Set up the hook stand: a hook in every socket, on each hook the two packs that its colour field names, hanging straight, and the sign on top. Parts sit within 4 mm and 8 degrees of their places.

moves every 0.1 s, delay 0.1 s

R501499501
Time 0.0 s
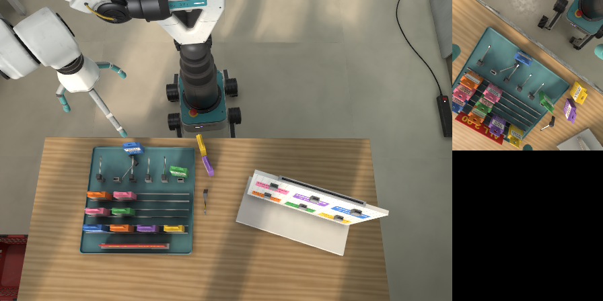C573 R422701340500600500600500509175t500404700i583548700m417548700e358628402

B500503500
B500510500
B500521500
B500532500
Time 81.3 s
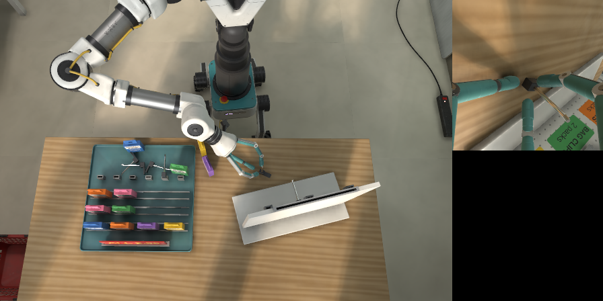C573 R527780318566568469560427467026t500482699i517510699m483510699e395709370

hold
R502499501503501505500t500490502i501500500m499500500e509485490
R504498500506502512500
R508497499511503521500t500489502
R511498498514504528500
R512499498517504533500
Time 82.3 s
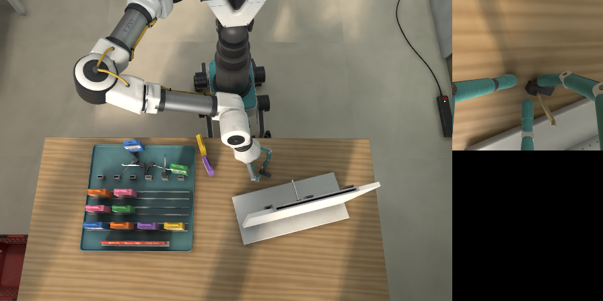C573 R529781317526596487582471450030t500478700i518510699m482510699e426684350

R502502503
Rt500495501
Rt500496501
Rt500497501
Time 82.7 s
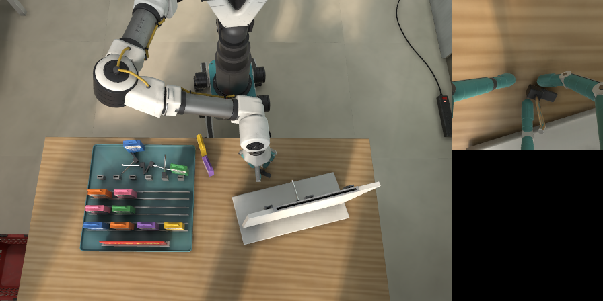C573 R529781317513599492584485448031t500476700i518510699m482510699e435681347

Rt500497501
R501500500500498500500t500498501
R503499499500495500500t500498501
R505499497499493500500t500499501
R506500496499492500500
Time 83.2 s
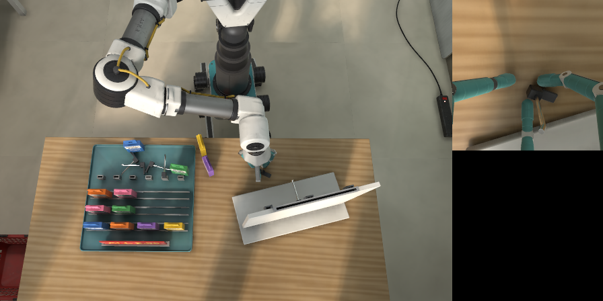C573 R529781317513599493585485449031t500476700i518510699m482510699e436681347

R506501496499493500500t500502500
R505502498499495500500t500502499
Rt500503499
R502501500
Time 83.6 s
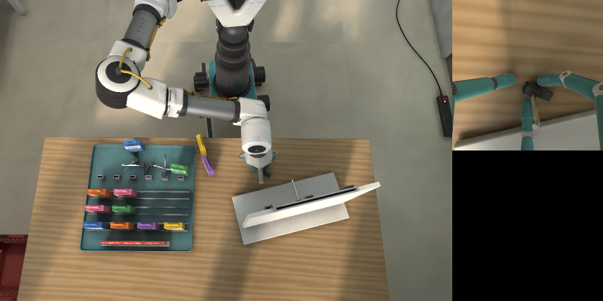C573 R531781316513599493589485456031t500477700i518510699m482510699e437682347

Rt500502500
hold
Rt500503500i498499500m502499500
R501500501t500505500i496498500m504498500
R500499502t500505500i496498500m504498500
R500489502t500505500i496498500m504498500
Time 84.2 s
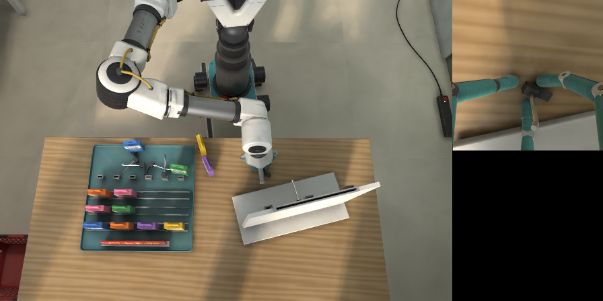C573 R531782316514599493589485457025t500482699i516509699m484509699e437682347

R500476501499499500500t500505500i496498500m504498500e495485504
R500462499492492500500t500505500i496498500m504498500
R499455498484485500500t500505500i496498500m504498500
R497455495476477501500t500505500i496498500m504498500
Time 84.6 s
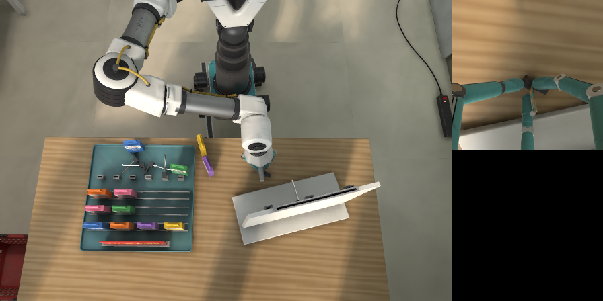C573 R531776315514599491590484459012t500488699i511506699m489506699e436678348

R495458493471473502500t500505500i496498500m504498500
R496462493468471505500t500505500i496498500m504498500
R496463493466471507500t500504500i496498500m504497500e480484512
R497464493465472510500t500503500i496497500m504497500
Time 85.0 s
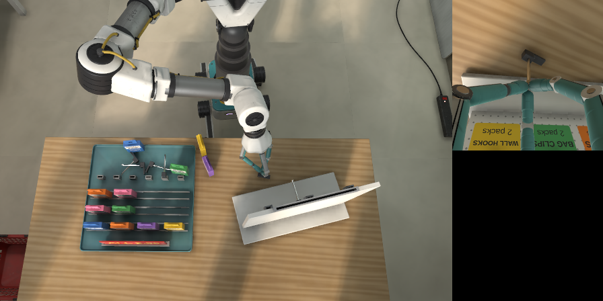C573 R529761311518592466597478493001t500495700i507504700m493504700e429671352

R496464492465473512500t500505498i495497498m505497498
R496465492464475514500t500511496i488493495m512493495
R496465490464477516500t500516493i482489491m518489491
R496465491464479518500i482489491m518489491e495495504
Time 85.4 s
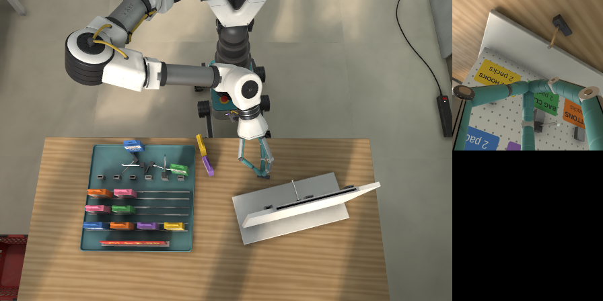C573 R528748306523575438595497530000t500496700i505504700m495504700e424666355

R497465490463481519500t500515494e496502501
R498465490463484521500t500507498i492494497m508494497
R498466490463486522500t500504499i495496498m505496498e494533492
R498466489463489524500e493545490
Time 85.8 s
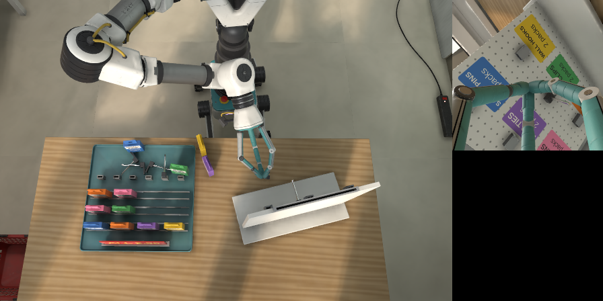C573 R526735301526549417583533545000t500497699i504504700m495504700e424665356

R496468488463492525500t500505498i495497497m505497497e488552491
R495466487462494525500e492545494
R496465488461497526500e494541495
R496467488462500526500e497534496
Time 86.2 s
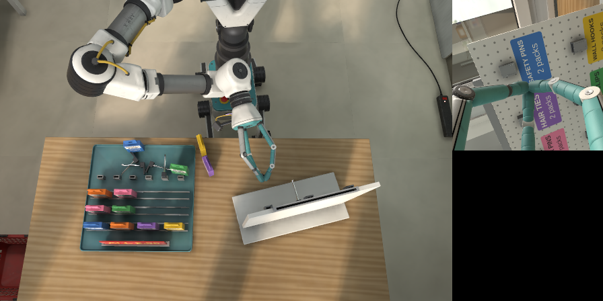C573 R525720296527514405559576528000t500496700i505504699m495504699e421682352

R497469485463503526500i495496498e500529496
R499472482467504524500e499526498
R501479479472504520500t500504498e501520498
R504489474482503513500
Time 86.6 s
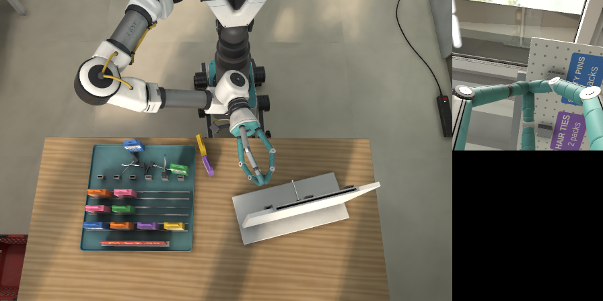C573 R524709291525486404536593495000t500496700i505504699m495504699e422689351

R505497475
R505501482
R503501491499500500500
hold
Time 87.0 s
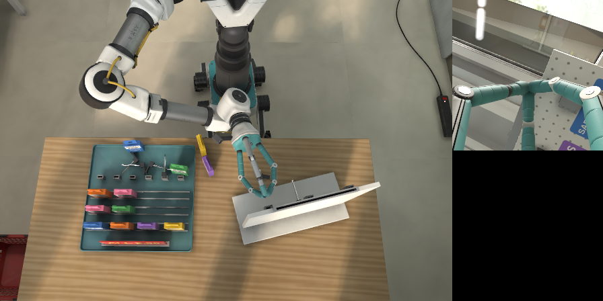C573 R525706282525474407525595480000t500496699i505504699m495504699e424692350

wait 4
R502498502
hold
Ri495497498m505497498
hold
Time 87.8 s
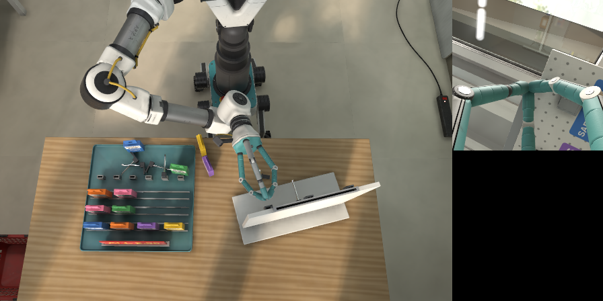C573 R525706282524473407525595479000t500496699i505504699m495504699e424693350

hold
R501503507505499497500t500502499i496497499m504498499
R500507513511498494500t500495500i502501500m498501500
R500514523520496488500t500487500i509505500m491505500
R499519530527495483500t500486500i511506500m489506500e481507509
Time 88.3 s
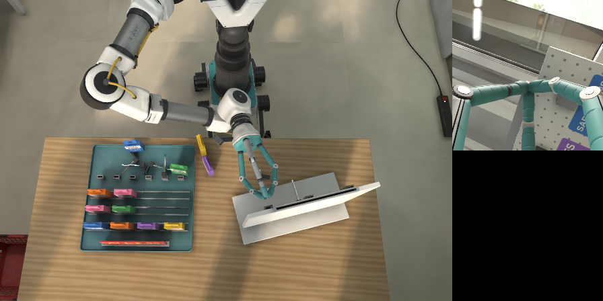C573 R525707283525477406528595484000t500494699i506504700m494504700e423693350

R499524536533496479500t500491500i508504500e481509509
R499526538536498478500e482509509
R500527539537501478500e487510506
R500528538538503478500m500499500e489509506
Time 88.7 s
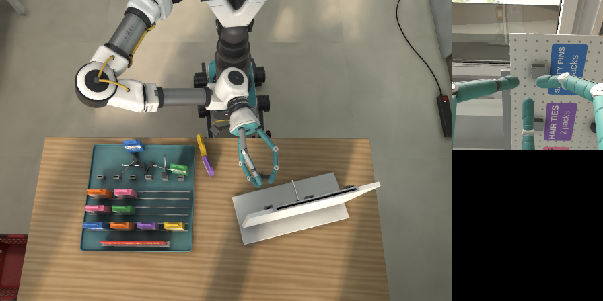C573 R525717294527505404549586518025t500481699i516510699m484510700e418696353

R500528537538506479500t500501500e491507504
R500528534539508479500i500499500m501499500
R500528529539510481500
R501529522539513482500
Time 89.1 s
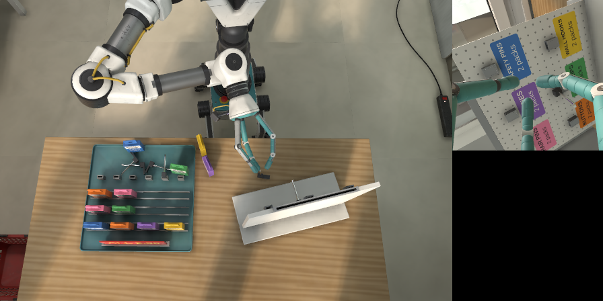C573 R524730308528543414572550549024t500482699i516509699m484509700e415699354

R502529515538515484500
R503529508538518486500
R504530501538520488500e505500497
R505530497538522489500
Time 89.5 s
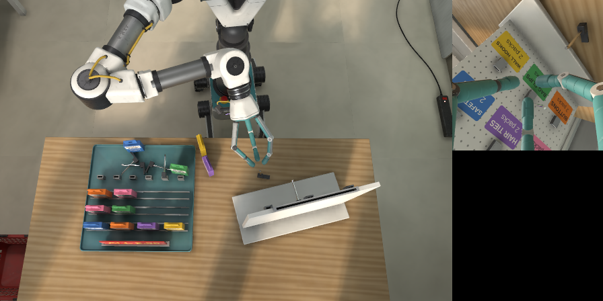C573 R524741313526569432585517550024t500482699i516509699m484509700e416701354

R505530495537523491500
R505531494537524493500
R505531493536525496500
R505532493535526498500
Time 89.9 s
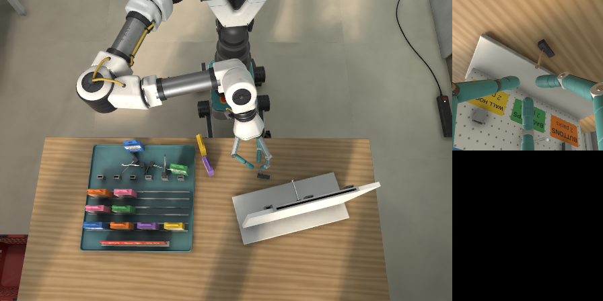C573 R525755313521591465597486522024t500482699i516509699m484509700e422702351

R505535494531524500500
R505538495525520501500
R505538498516513501500e515516496
R505534499e509514499
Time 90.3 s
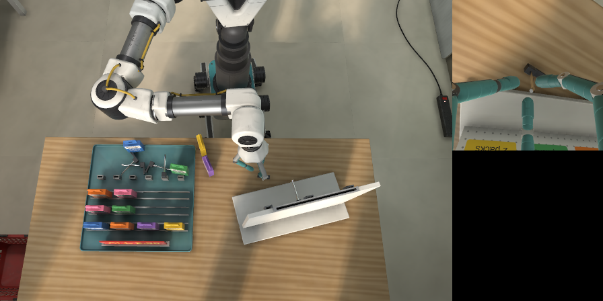C573 R526766313516598492598483492024t500482699i516509699m484509700e429706349

R503522501
hold
hold
R500500501
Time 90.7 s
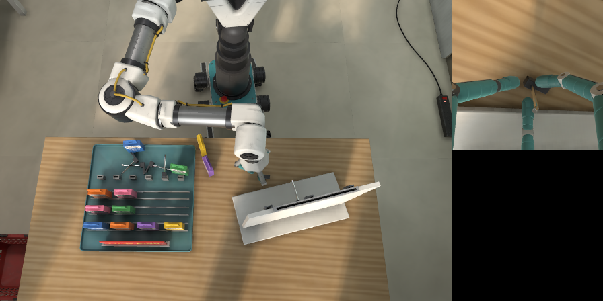C573 R527775313515599498598484485024t500482699i516509699m484509700e431709348

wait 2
R501499501
R502500501
R505505500
R507511498500501501500
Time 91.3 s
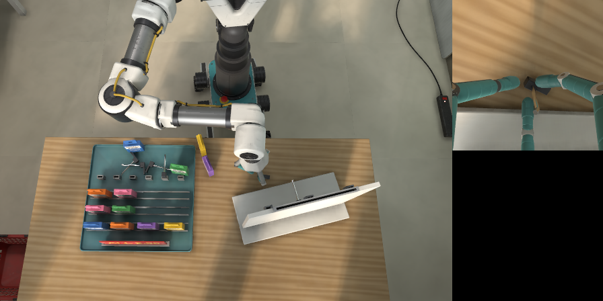C573 R527775313515599497598484486024t500482699i516509699m484509700e431709348

R508515498
R506515499
R504510501
R502505501
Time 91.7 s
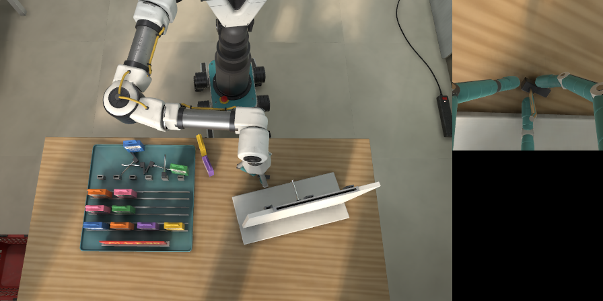C573 R529780312515599498598485485024t500482699i516509699m484509700e434711348

R501501501
hold
hold
hold
hold
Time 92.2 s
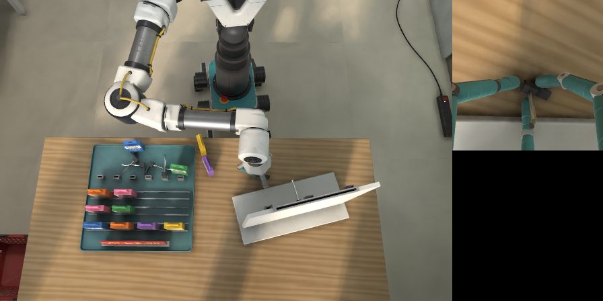C573 R530781312515599497598485485024t500482699i516509699m484509700e434712348

Rt500504500i496498500m504497500
hold
Rt500504500i496498500m504497500
Rt500504500i496498500m505498500
Rt500504501i499500500m501500500
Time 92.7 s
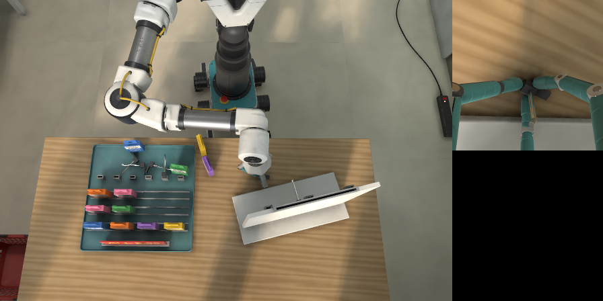C573 R530781312515599497598485485015t500486699i513507700m488506700e434712348

Rt500501500i498499499m503499499
Rt500504498i491495496m509495496
Rt500509495i484491493m516491493
Rt500512495i481490492m519490492
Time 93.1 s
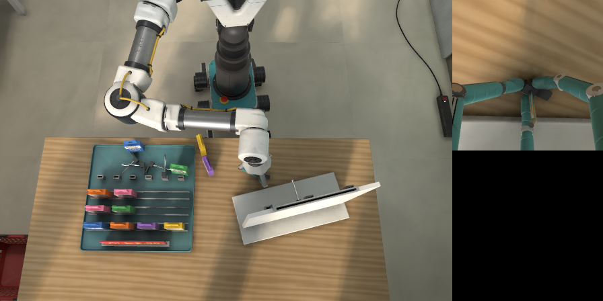C573 R530781312515599497598485485012t500489699i512506699m489505699e434712348

Ri482492493m518492493
Rt500508497i482493493m518493493
Ri481493493
Rm519494493
hold
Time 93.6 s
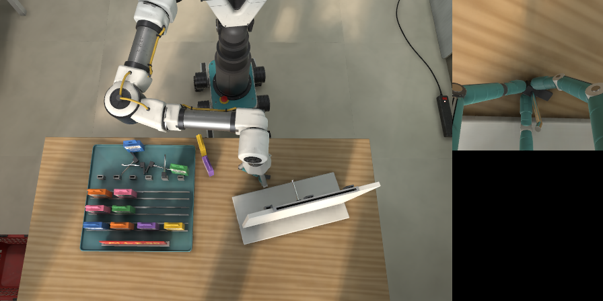C573 R530781312515599497598485485009t500491697i511505699m490504699e434712348

hold
R501487501
R501474501498499500500
R500459499491493499500
